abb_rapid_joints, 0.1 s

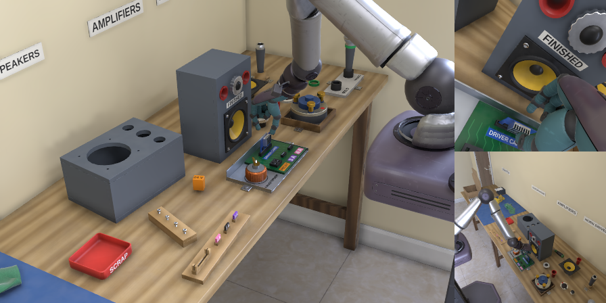R joints 0 55 -34 108 -60 -37 60, 530 -182 891, 0 1 -100, 100 -9 0, 18, tips 15 24 124, 15 70 126, 7 44 70, -10 41 62, -22 39 56. Torso joints 770. Base. Camera -136 1123 1691, 45 -73 -51, -86 -50 -3
MoveAbsJ [0.3,54.8,-34.2,108.4,-60.1,-37.2,59.6], vmax, fine, tool0;
g_MoveTo 18.4;
Set_thumb [14.8,23.6,124.3];
Set_index [14.8,70.4,125.5];
Set_middle [6.9,43.6,69.8];
Set_ring [-9.9,41.3,62.2];
Set_little [-21.6,39.3,55.9];
Set_torso [770.0];
Set_base [0.0,0.0,0.0];

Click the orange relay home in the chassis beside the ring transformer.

MoveAbsJ [-10.3,50.9,-35.1,114.0,-47.8,-27.3,63.3], vmax, fine, tool0;
g_MoveTo 19.8;
Set_thumb [14.9,22.7,124.4];
Set_index [14.6,71.2,125.5];
Set_middle [5.9,43.5,71.6];
Set_ring [-9.9,41.4,63.9];
Set_little [-21.4,39.5,57.3];
Set_base [0.0,-0.2,0.0];
